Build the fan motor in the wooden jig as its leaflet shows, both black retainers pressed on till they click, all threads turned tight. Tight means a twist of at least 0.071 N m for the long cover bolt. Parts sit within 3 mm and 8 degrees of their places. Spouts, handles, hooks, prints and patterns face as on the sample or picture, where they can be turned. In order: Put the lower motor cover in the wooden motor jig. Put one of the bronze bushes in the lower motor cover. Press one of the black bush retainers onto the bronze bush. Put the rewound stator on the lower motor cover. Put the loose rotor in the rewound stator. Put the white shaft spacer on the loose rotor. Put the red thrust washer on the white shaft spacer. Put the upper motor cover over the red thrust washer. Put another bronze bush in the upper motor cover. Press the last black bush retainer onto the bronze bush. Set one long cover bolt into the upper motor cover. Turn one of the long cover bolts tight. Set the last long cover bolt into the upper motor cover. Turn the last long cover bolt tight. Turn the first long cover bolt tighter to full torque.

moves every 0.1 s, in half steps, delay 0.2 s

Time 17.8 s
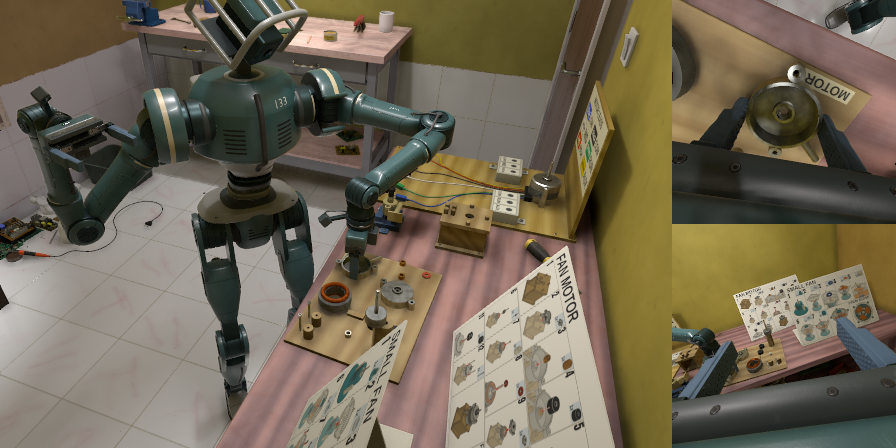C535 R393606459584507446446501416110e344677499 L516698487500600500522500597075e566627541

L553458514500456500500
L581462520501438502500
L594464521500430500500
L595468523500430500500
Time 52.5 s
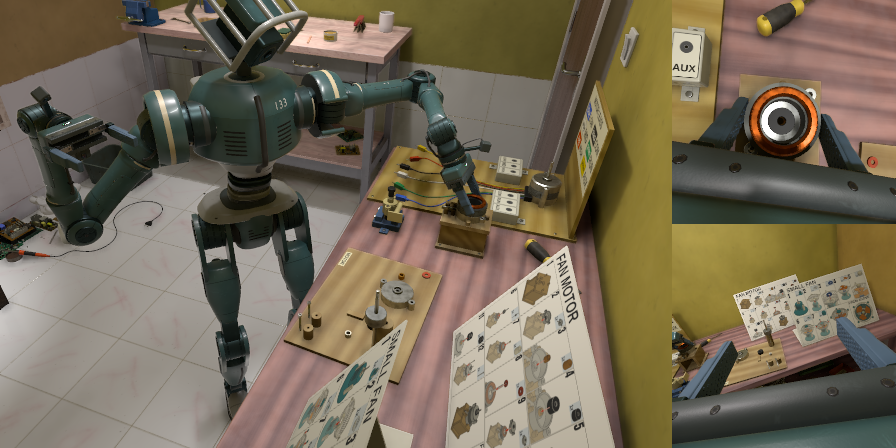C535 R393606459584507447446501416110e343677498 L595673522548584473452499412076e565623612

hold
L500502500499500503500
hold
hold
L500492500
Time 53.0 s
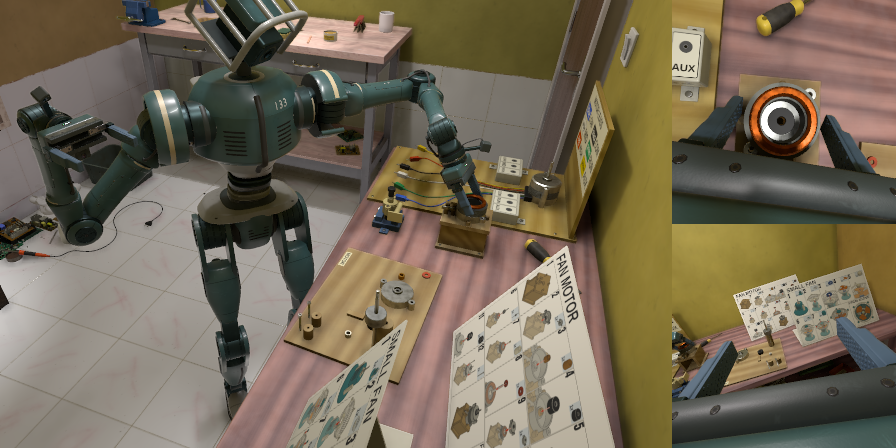C535 R393606459584507446446501416110e343677498 L595673522547584473452498412087e565623612

L497478499
L493458493500504500500
L488444484499508498500
L468454461501512497500
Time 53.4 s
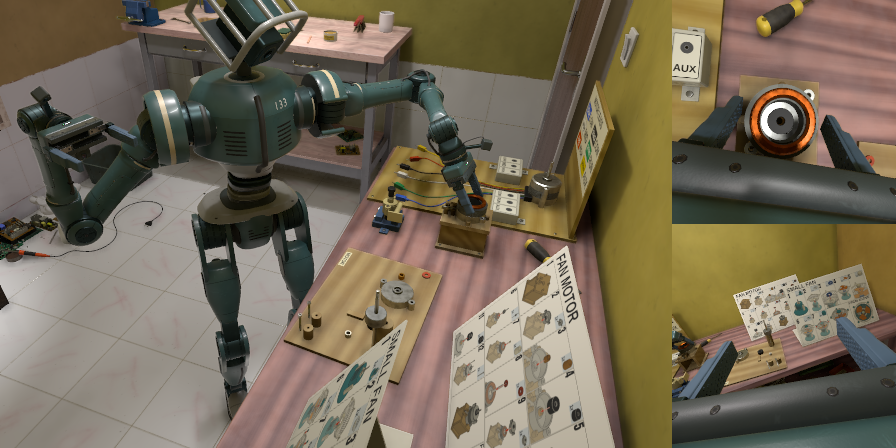C535 R393606459584507446446501416110e343677498 L595670522547584473452498412087e565623611

L447476434502514499500
L439490418499516498500
L439498418499516498500
L436500422501516497500
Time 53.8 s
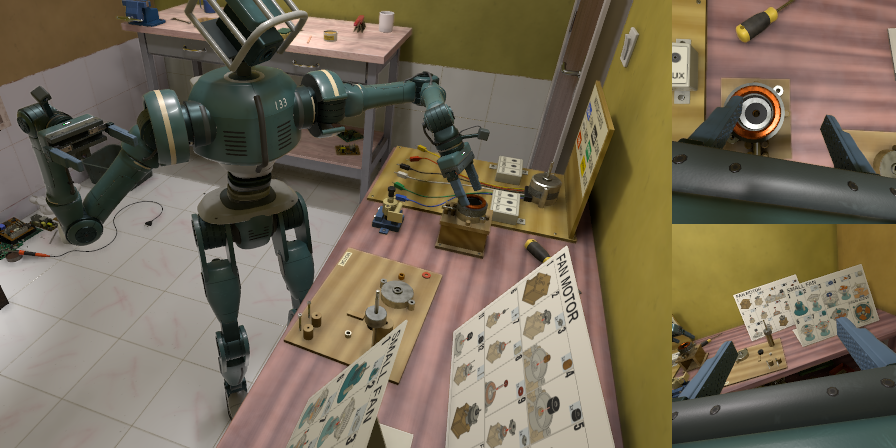C535 R393606459584507446446501416110e343677498 L588662513545584469445499416087e568623604

L436500422501516497500
L437500419499516498500e513500412
L437500419500516500500e507494410
L437498419499516498500
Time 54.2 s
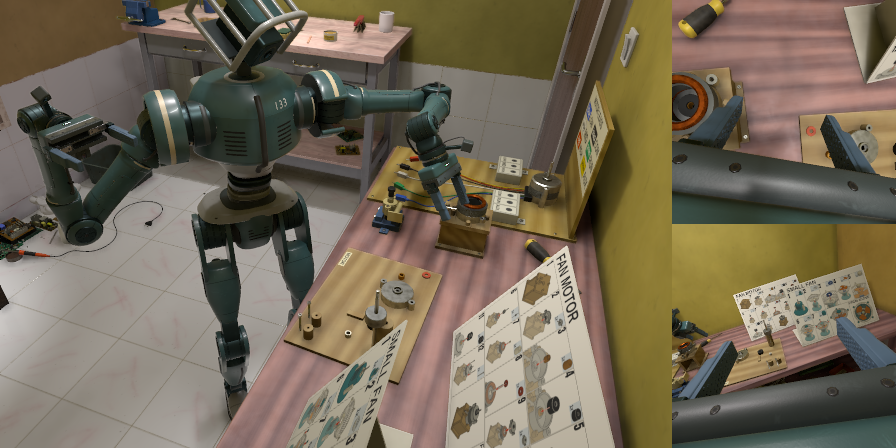C535 R393606459584507446446501416110e343677498 L574661495543583464435500424087e573625586

L435500420499516498500
L435502420499516498500
L435500420499518498500
L434498418499518498500
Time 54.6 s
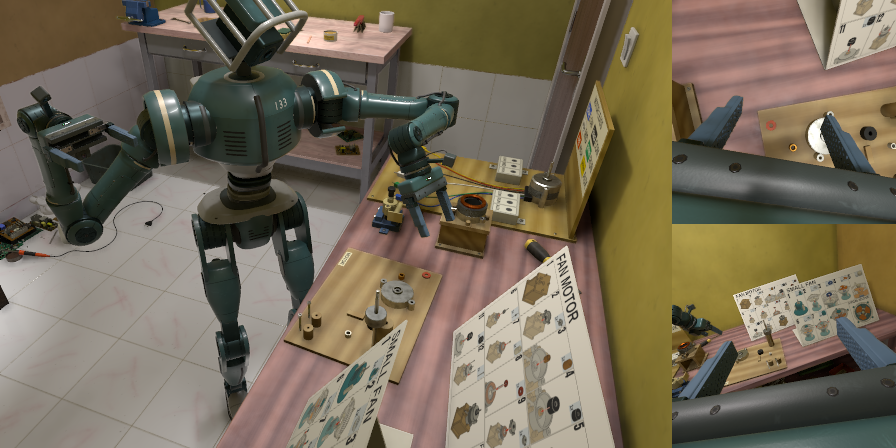C535 R393606459584507446446501416110e343677498 L560661477539582459426501432087e573624565

L434498418499516498500
L438500421499516498500e470492422
L435500420497518499500
L434498418497516499500
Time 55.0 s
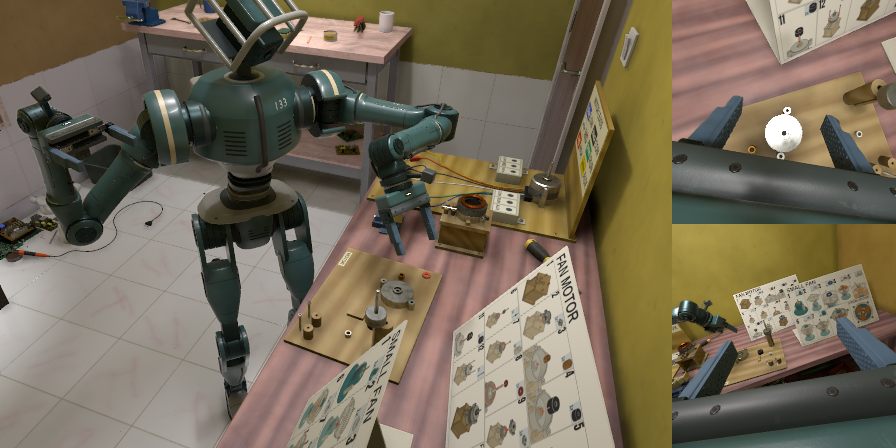C535 R393606459584507446446501416110e343677498 L545661459535582454419502442087e568625546

L435500420499516498500
L438500424499516498500
L441498426497516499500
L453498440497512499500
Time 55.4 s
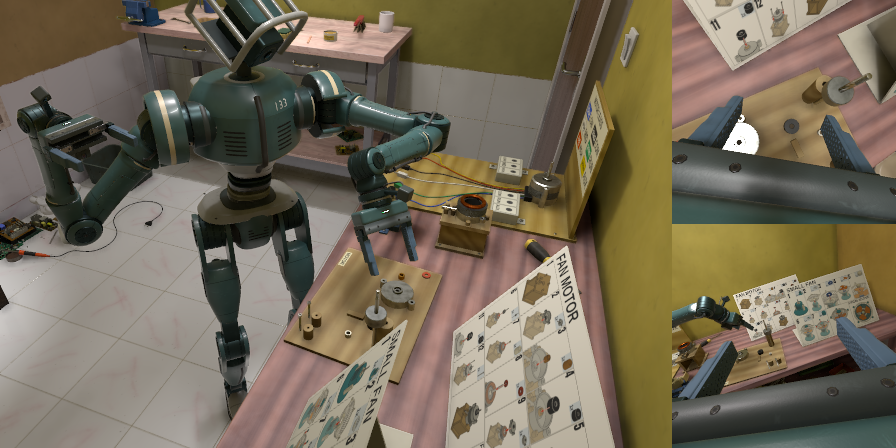C535 R393606459584507446446501416110e343677498 L531661441529581449412502453087e559624529

L466500458499510498500
L481500477
hold
hold
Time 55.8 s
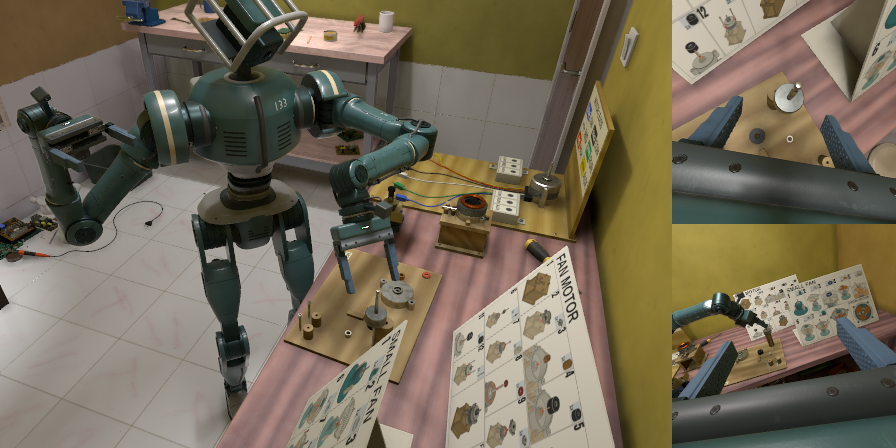C535 R393606459584507446446501416110e343677498 L520661427525580446407503462087e548624518

hold
L500500500
L501504494500500500460
L508510483498500501460
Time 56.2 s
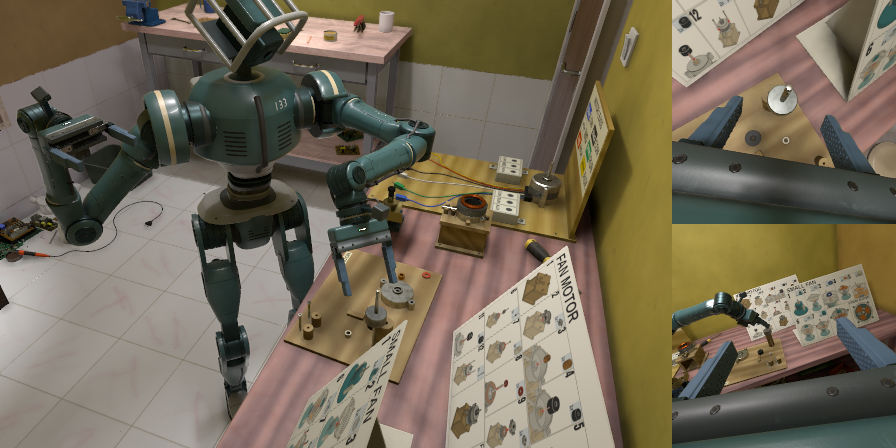C535 R393606459584507446446501416110e343677498 L519661426525580446407503462087e548624518

L515516474498500501460
L513520473500500500460
L509518477500500500460
L506512484
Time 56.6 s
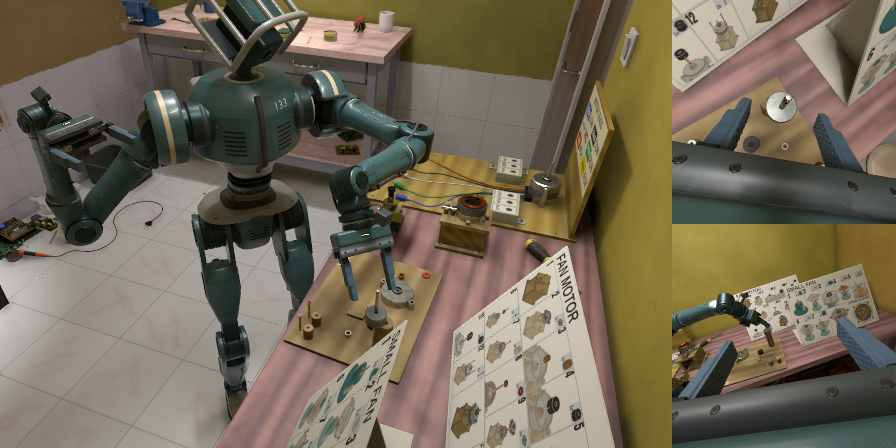C535 R393606459584507446446501416110e343677498 L521663423524580445407502462065e547625517

L505508490
hold
hold
hold
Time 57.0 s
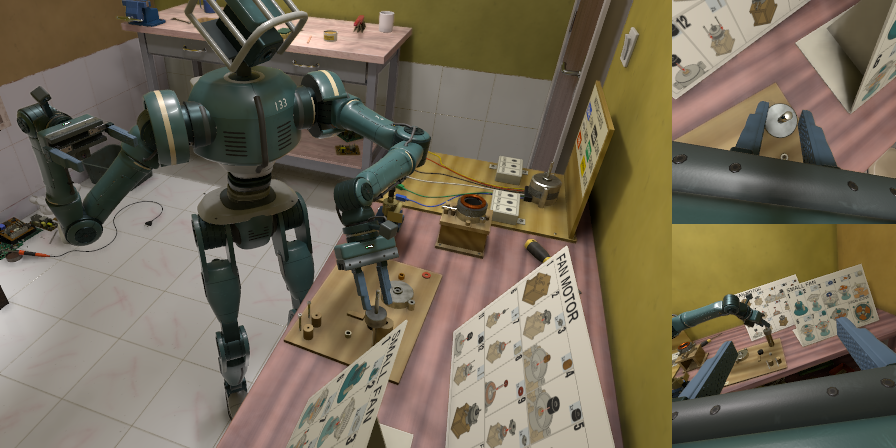C535 R393606459584507446446501416110e343677498 L523666419524580445407502462029e545627515

L500500500500500500481
hold
L500500500
hold
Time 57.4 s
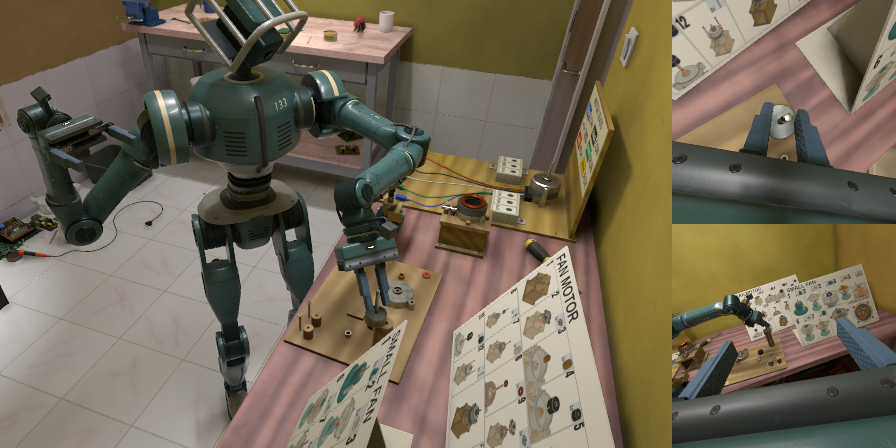C535 R393606459584507446446501416110e343677498 L523667419524580445407502462020e545627515

hold
hold
L500490500
L500470500
L498444501
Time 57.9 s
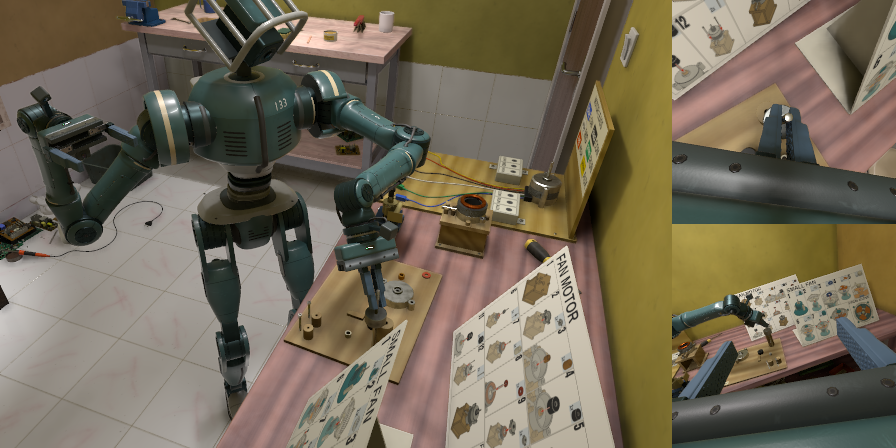C535 R393606459584507446446501416110e343677498 L523666419524580445407502462007e545627515

L497420502
L497404502500498500500
L500398504500494500500
L513408520500490500500
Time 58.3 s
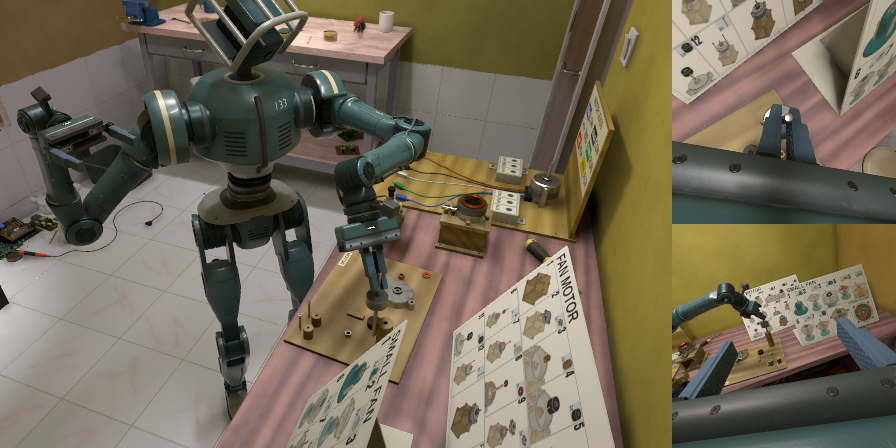C535 R393606459584507447446501416110e343677498 L523652419524580445407502462007e545621515

L535434551500486500500
L555464576500482500500
L564482587498482501500
L566490589500482500500
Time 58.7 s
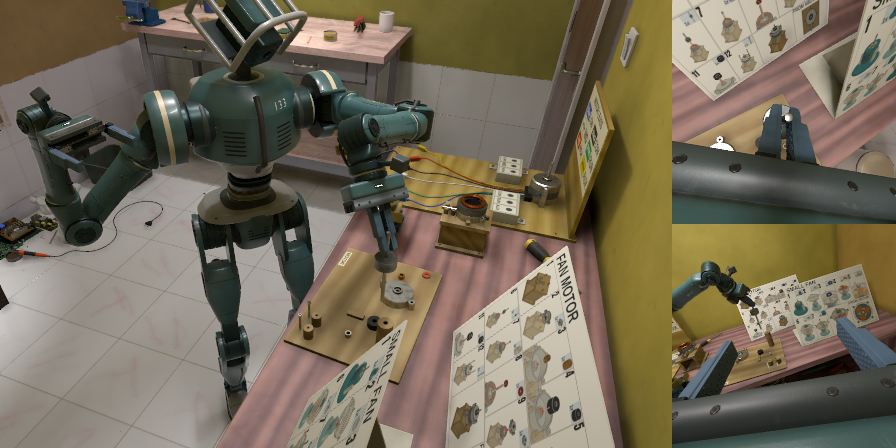C535 R393606459584507447446502416110e343677498 L528635427529580448411502454007e546612517

L563492588500482500500e554494570
L562492586500484500500
L564492590501482502500
L563492588501482502500
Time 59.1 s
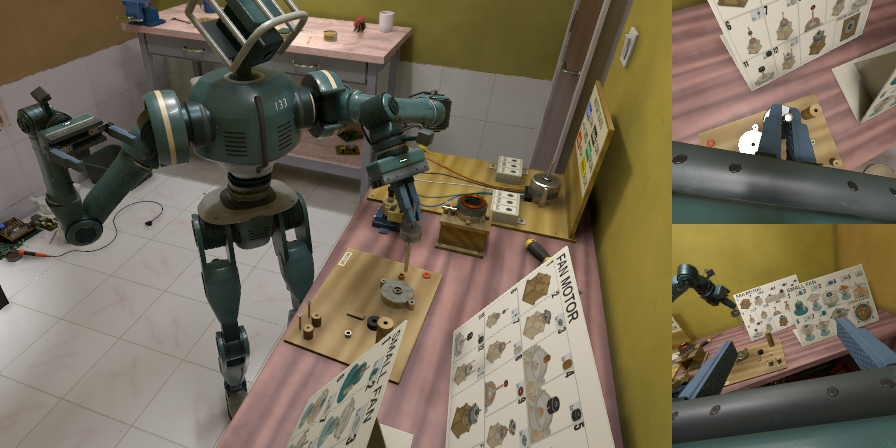C535 R393606459584507447446502416110e343677498 L542632446536580451418501442007e559611531

L563492588500482500500
L564492590500482500500
L563492588501482502500
L564490590501482502500
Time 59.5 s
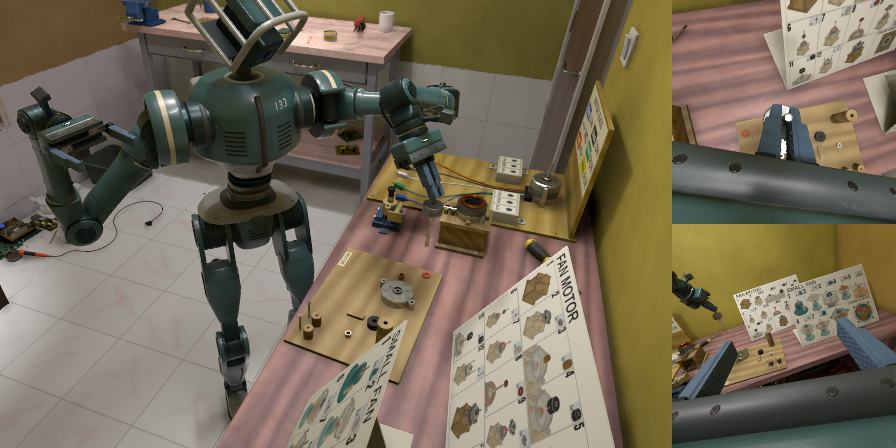C535 R393606459584507447446501416110e343677498 L555631466541580456427501432007e568612548

L562492586500484500500
L562490586500484500500
L563490588500482500500
L563490588500482500500
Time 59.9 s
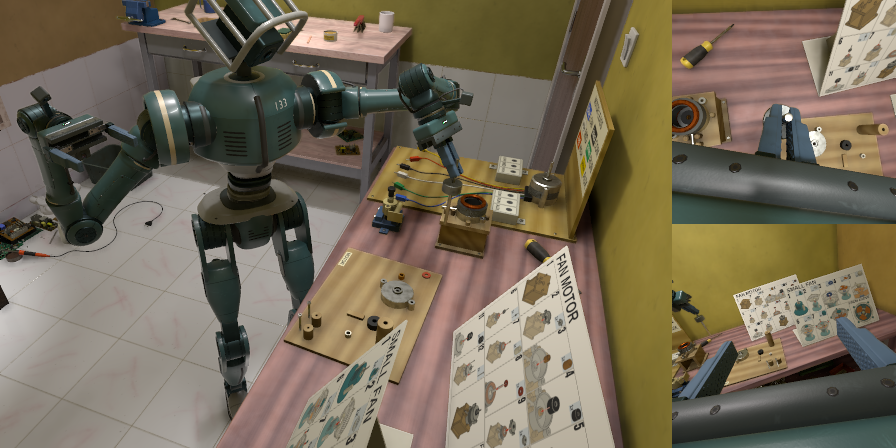C535 R393606459584507447446501416110e343677498 L570629486546580462436500423007e573614567

L560492587500482500500
L560496587500484500500
L562506586500486500500
L555526576501490502500
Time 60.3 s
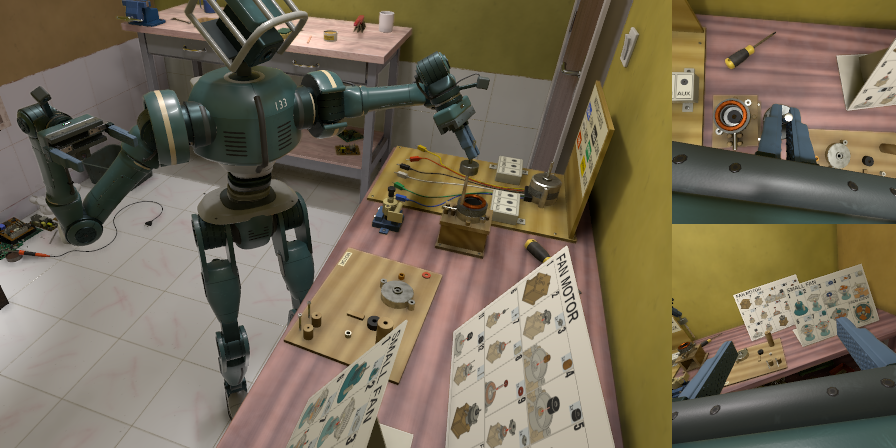C535 R393606459584507447446501416110e343677498 L585627508551580469448500415007e572618589

L540552555
L524564534500498500500
L511554517
L503534505
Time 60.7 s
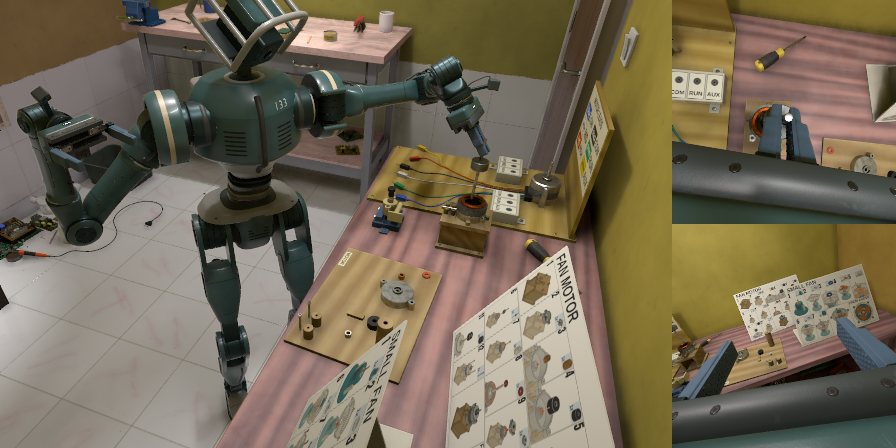C535 R393606459584507447446501416110e343677498 L594635521552581471452500412007e569621603

L500516500
hold
hold
L501500502
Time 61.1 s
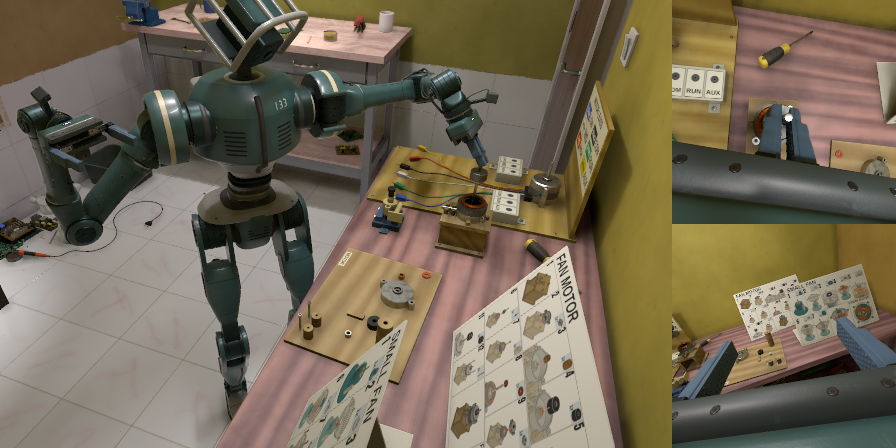C535 R393606459584507447446501416110e343677498 L595641522552581472452500412007e566622608

L501504502
L501504502502500499500
L501502502
L500506500
L500512500
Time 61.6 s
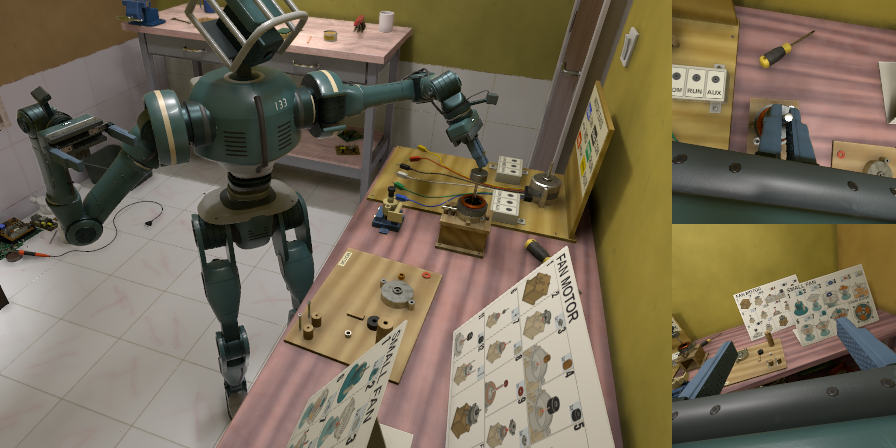C535 R393606459584507446446501416110e343677498 L595642522552581472452500412007e566622609

L500520500
L500528500
L500532500
L500530500
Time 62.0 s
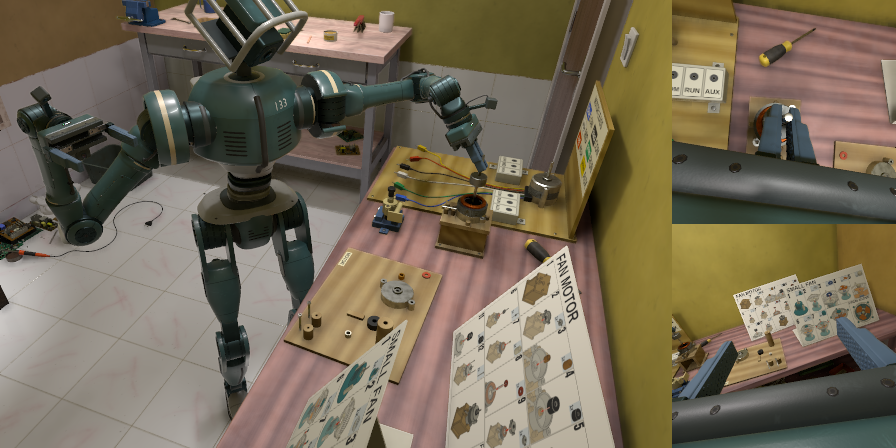C535 R393606459584507447446501416110e343677498 L595647522552581472452500412007e565623610

L500530500
L500530500
L498530501
L500530500
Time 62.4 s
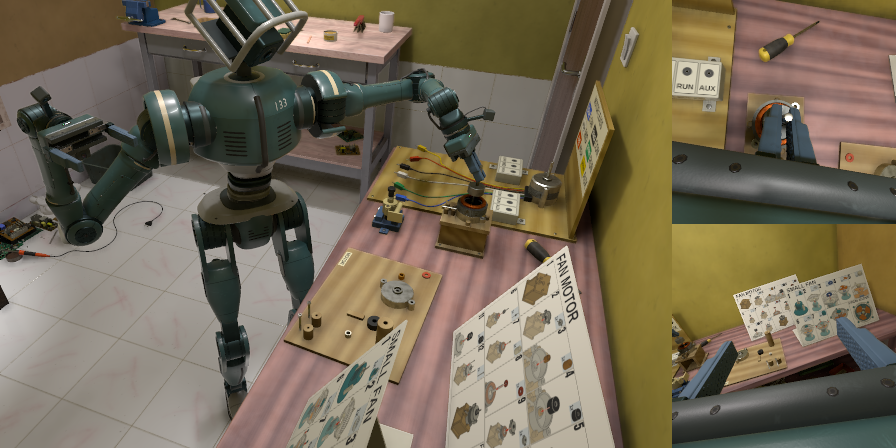C535 R393606459584507447446501416110e343677498 L595654522552581472452500412007e565623611

L500530500
L500530500
L500530500
L498528501
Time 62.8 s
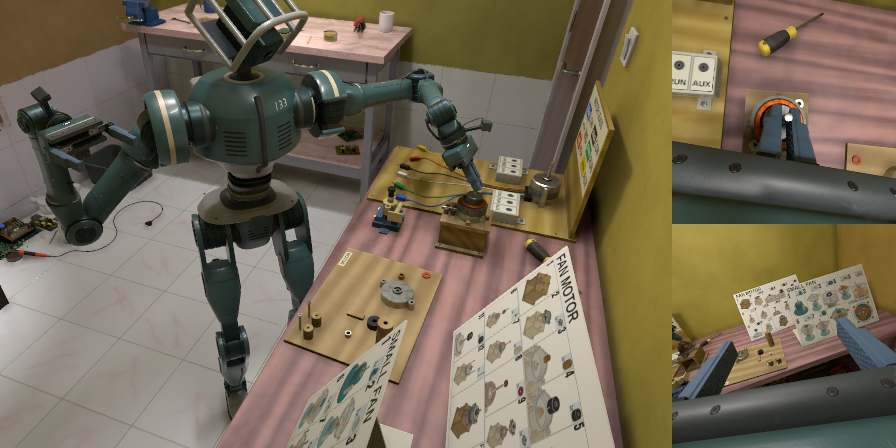C535 R393606459584507447446501416110e343677498 L595661522552581472452500412007e564623612

L500518500
L500510500
hold
hold
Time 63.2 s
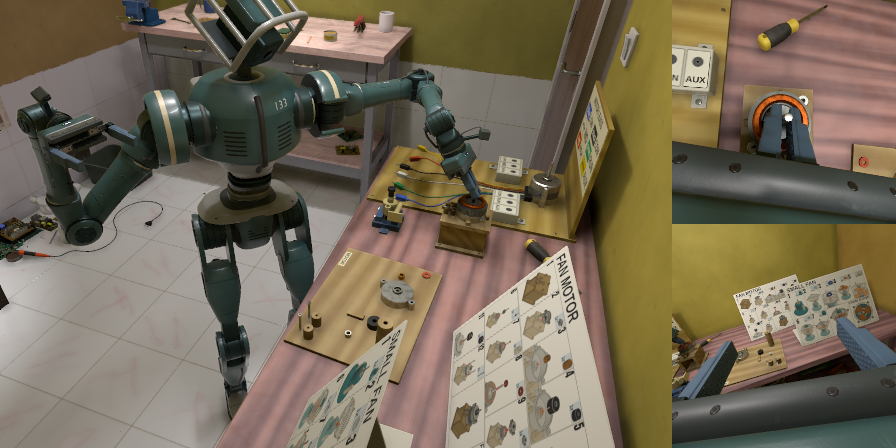C535 R393606459584507447446501416110e343677498 L595665522552580472452500412007e564623612

hold
L500500500
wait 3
L500500500500500500517
L500502500
hold
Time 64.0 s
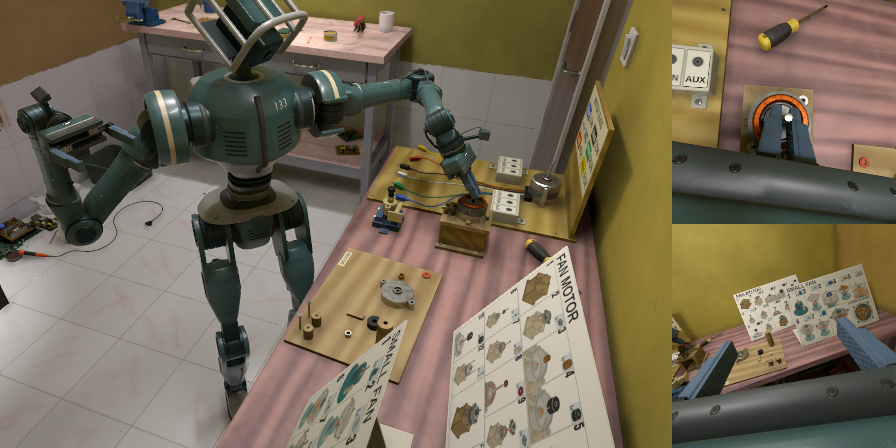C535 R393606459584507447446501416110e343677498 L595665522552581472452501412007e564623612

hold
hold
hold
L499494503
L496482505
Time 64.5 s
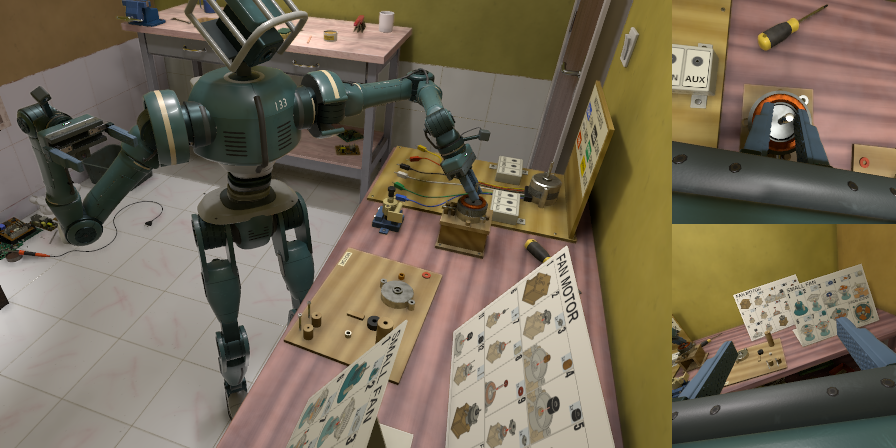C535 R393606459584507446446501416110e343677498 L595665522552581472452501412024e564623612

L483470503498502501500
L463460505500506500500
L447466491500510500500
L437494457501516502500
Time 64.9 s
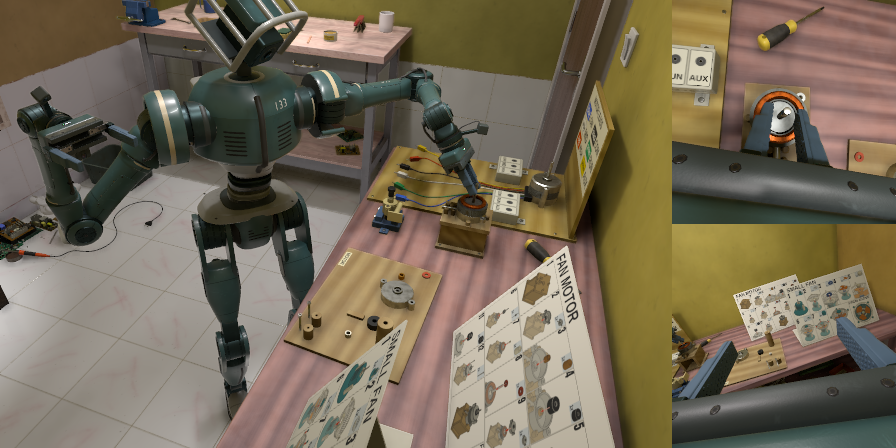C535 R393606459584507446446501416110e343677498 L592661523552581471451500413024e564622613

L434520428501522502500
L433530417500524500500
L433530417500522500500
L432530418500524500500
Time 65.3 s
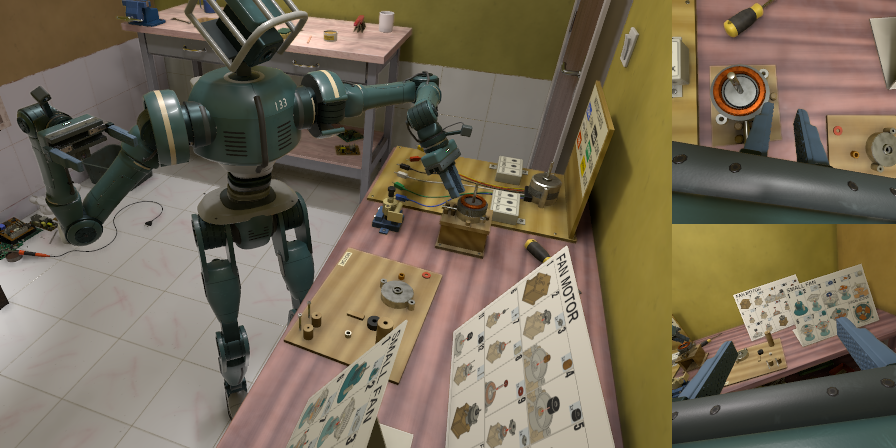C535 R393606459584507446446501416110e343677498 L577661510546581463438500421024e569624602

L434528418500524500500
L435528420500522500500e515510415
L434528418500522500500
L433528420500524500500
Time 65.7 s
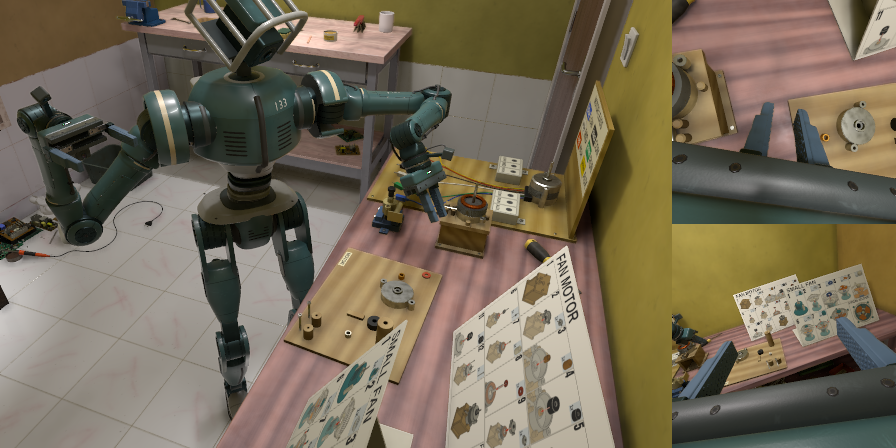C535 R393606459584507446446501416110e343677498 L562668491539581456425500434024e573627583

L433530420501524502500
L433528420498524501500
L433528420498524501500
L434528421500522500500e479516418
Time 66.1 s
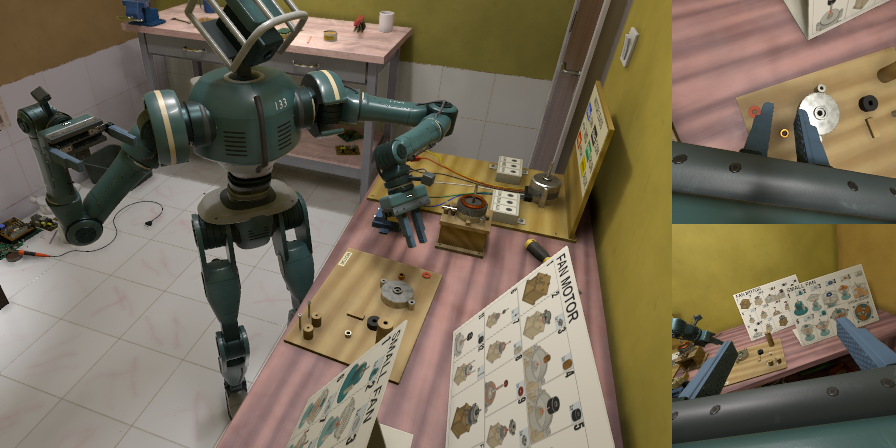C535 R393606459584507446446501416110e343677498 L549673475532581451416500446024e573630568

L433528420500524500500e476510421
L433526420500524500500
L434528421500522500500
L434528421498522501500
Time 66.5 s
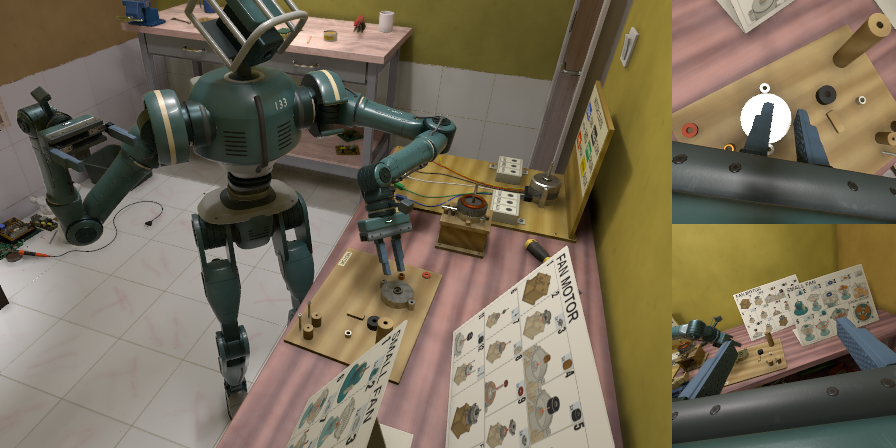C535 R393606459584507446446501416110e343677498 L534680458522581446407500462024e568634549

L435528423498524501500
L436526425500524500500
L443524432500520500500
L458518448498514501500
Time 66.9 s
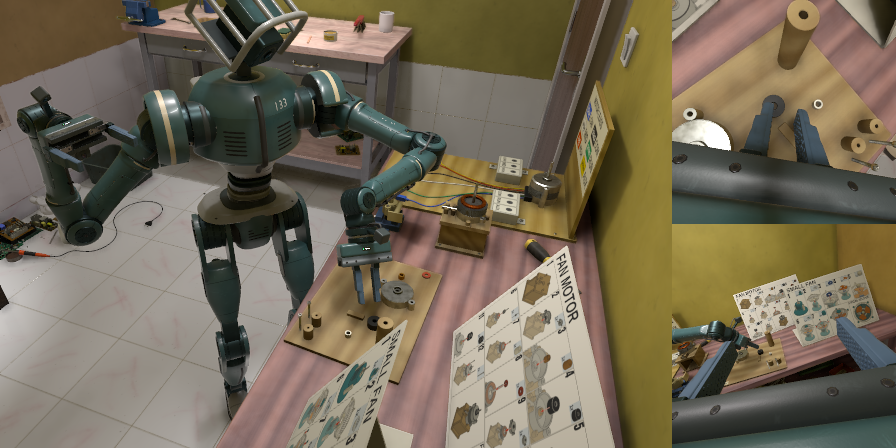C535 R393606459584507446446501416110e343677498 L519686440512582443402500479024e559638532

L474512467498510501500
L488504484
hold
hold
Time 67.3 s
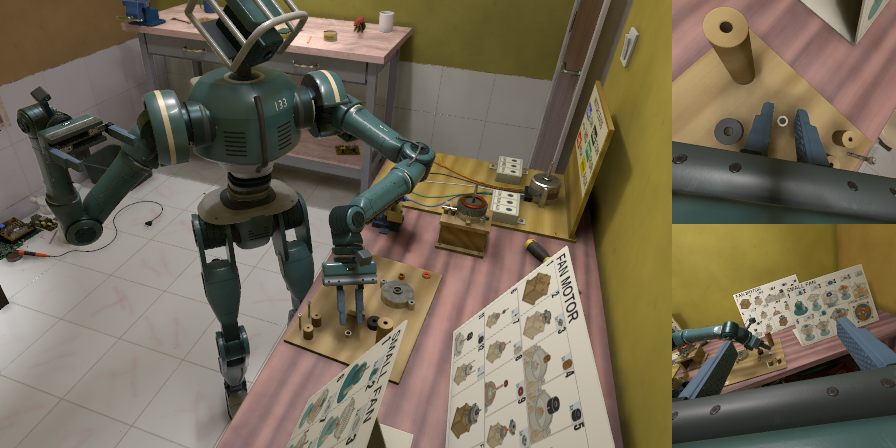C535 R393606459584507446446501416110e343677498 L510690430506581442401500489024e550641522

L501500502
hold
L500506500
L499518498e500498500
L497528499e496506498
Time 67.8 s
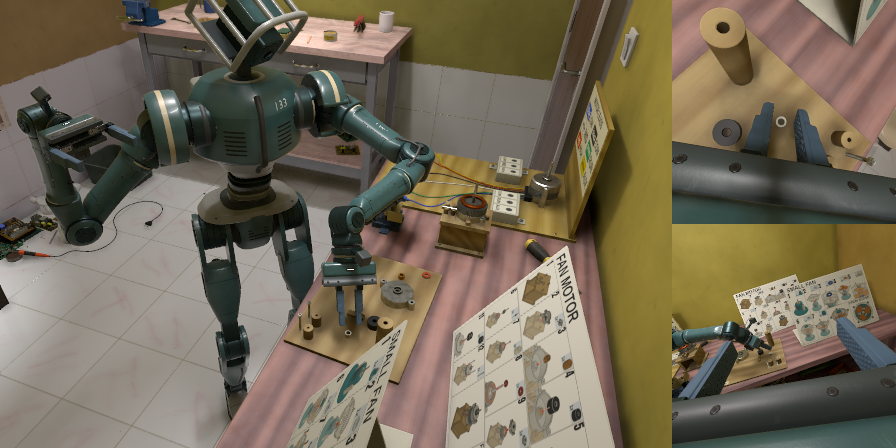C535 R393606459584507446446501416110e343677498 L510690430506581442401500489024e551641523

L497528499
L500524500
L501518502
L500512500
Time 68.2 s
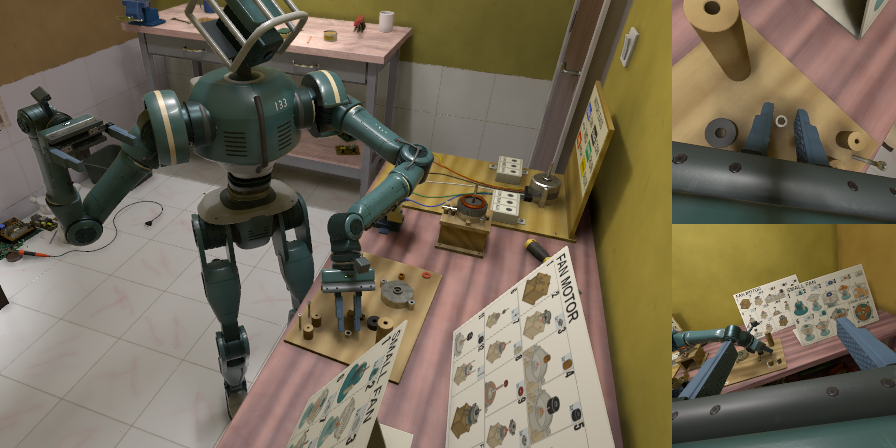C535 R393606459584507446446501416110e343677498 L510696430506581442401500489024e550643522

hold
hold
hold
L500500500500500500488
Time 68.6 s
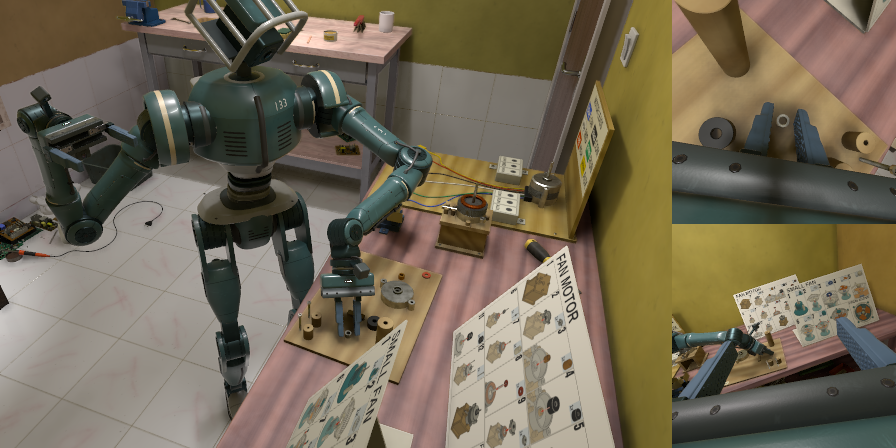C535 R393606459584507446446501416110e343677498 L510698430506581442401500489024e549644522

hold
hold
hold
L500492500
L501474502
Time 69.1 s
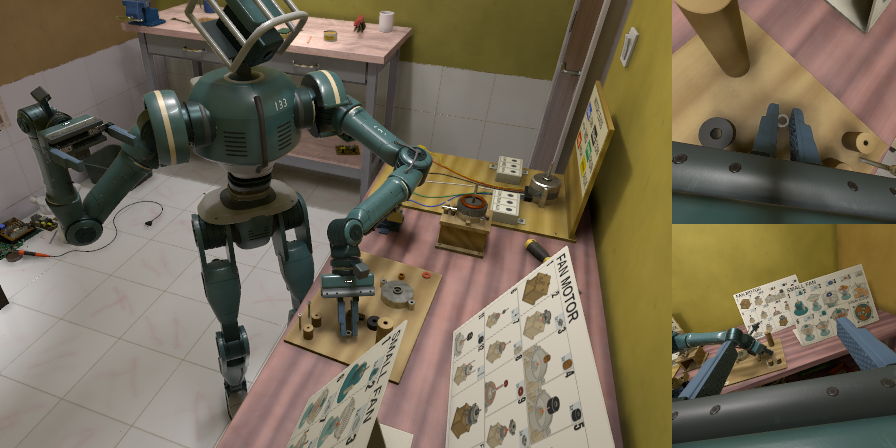C535 R393606459584507446446501416110e343677498 L510698430506581442401500489013e549644522

L512460511500496500500
L534458535500488500500
L555460557501482502500
L567460569500478500500
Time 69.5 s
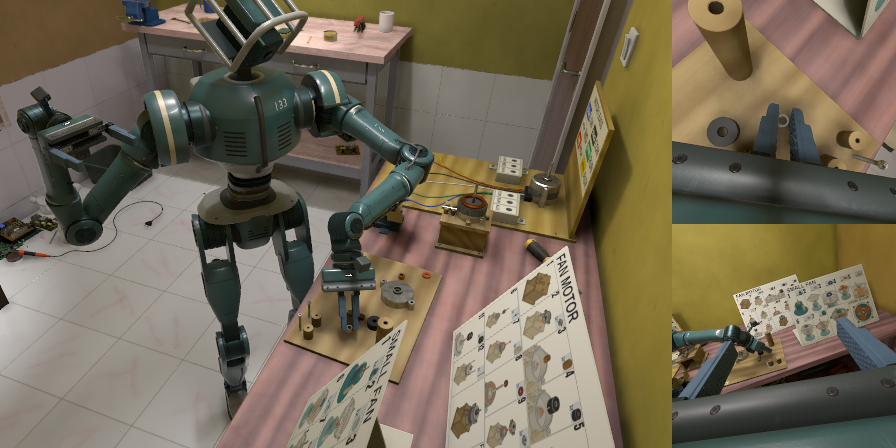C535 R393606459584507447446501416110e343677498 L511693431507581442401500488013e551641523

L569464572502478499500
L569466572502478499500e543476565
L569466575500476500500e541472569
L571464576500476500500
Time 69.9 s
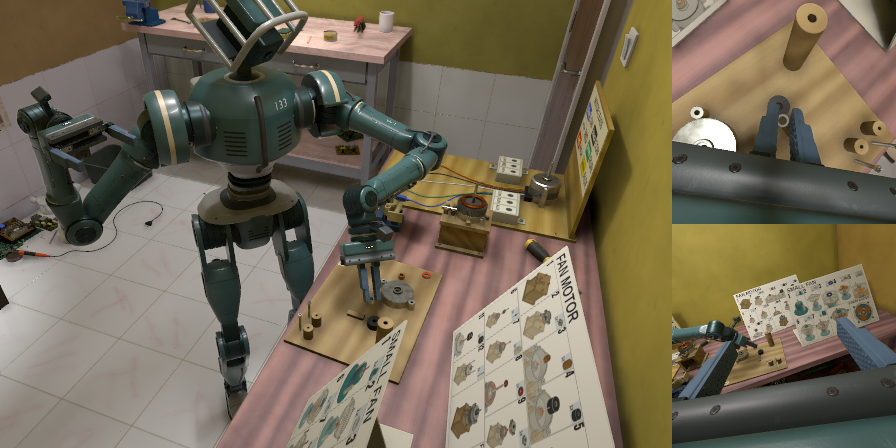C535 R393606459584507447446501416110e343677498 L526683447517581444404500471013e564636539

L571464576500478500500
L571464576501478502500
L571466576501476502500
L569466575502476499500
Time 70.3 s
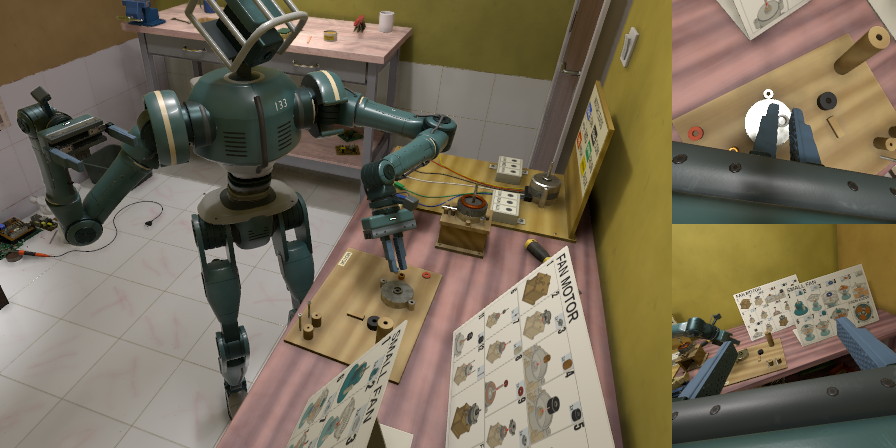C535 R393606459584507447446501416110e343677498 L540676461525581447410500457013e570632552

L568466573502478499500
L570464574500478500500
L570464574500478500500
L569464575502478499500
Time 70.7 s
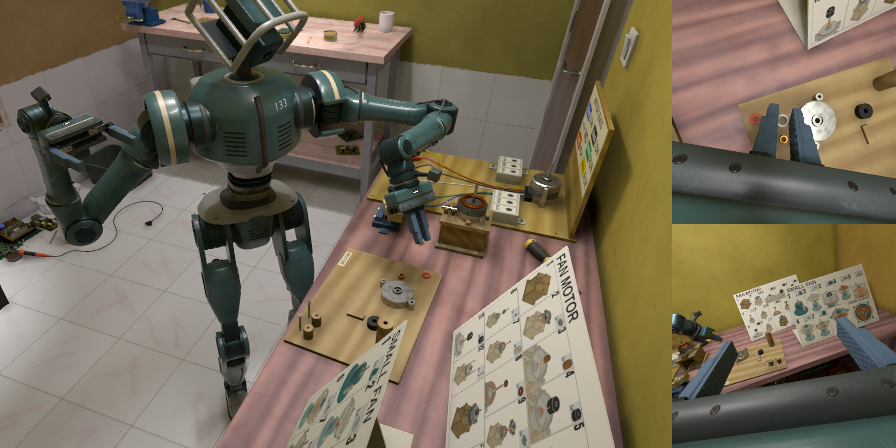C535 R393606459584507447446501416110e343677498 L557667480535581453420499440013e574628574

L569466575502478499500
L568466573500478500500
L569464575500478500500
L570464577500476500500
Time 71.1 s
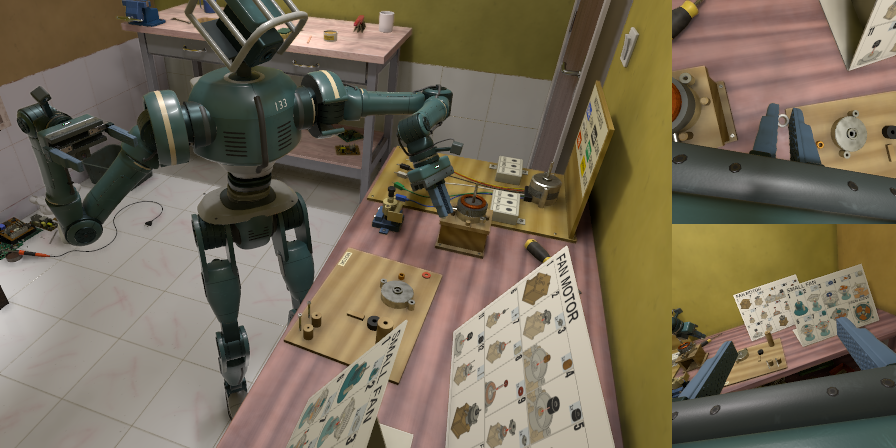C535 R393606459584507447446501416110e343677498 L571660495541581459430500429013e573625588

L566468572500478500500
L564474568500478500500
L556482562502482499500
L538498542502488499500
